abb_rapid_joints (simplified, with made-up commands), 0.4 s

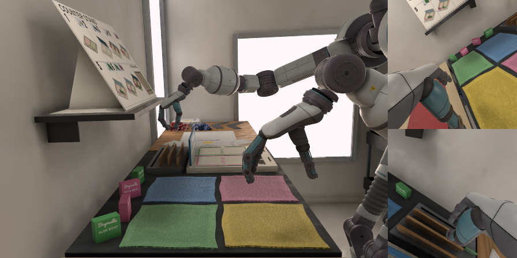R joints 78 31 -58 75 42 -71 36, 909 -188 189, -4 -2 -100, 100 1 -4, 18, tips 22 39 153, 30 77 155, 6 77 154. L joints 11 46 24 116 50 -83 3, 553 549 196, -1 1 -100, -100 0 1, 119, tips 21 14 152, 30 -130 154, 6 -130 154. Torso joints 528. Base. Camera 702 1246 434, 7 -98 -18, -100 -6 -4
T_ROB_R: MoveAbsJ [78.5,30.8,-57.7,74.7,42.0,-71.3,35.9], v10, fine, tool0;
T_ROB_R: g_MoveTo 17.7;
T_ROB_R: Set_thumb [21.5,38.9,153.1];
T_ROB_R: Set_index [30.3,77.4,154.6];
T_ROB_R: Set_middle [5.9,76.5,154.0];
T_ROB_L: MoveAbsJ [11.3,46.3,24.0,115.7,50.1,-83.4,3.3], v10, fine, tool0;
T_ROB_L: g_MoveTo 119.0;
T_ROB_L: Set_thumb [21.4,13.5,151.9];
T_ROB_L: Set_index [29.9,-129.6,153.6];
T_ROB_L: Set_middle [5.8,-130.1,154.5];
Set_torso [527.5];
Set_base [0.0,0.0,0.0];

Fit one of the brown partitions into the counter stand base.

T_ROB_R: MoveAbsJ [79.4,24.8,-57.5,62.3,42.6,-66.9,31.5], v150, fine, tool0;
T_ROB_R: g_MoveTo 17.5;
T_ROB_R: Set_thumb [21.8,39.2,153.1];
T_ROB_R: Set_index [30.6,77.2,154.5];
T_ROB_R: Set_middle [5.9,76.6,154.0];
T_ROB_L: MoveAbsJ [11.2,46.2,24.1,115.8,50.1,-83.4,3.3], v10, fine, tool0;
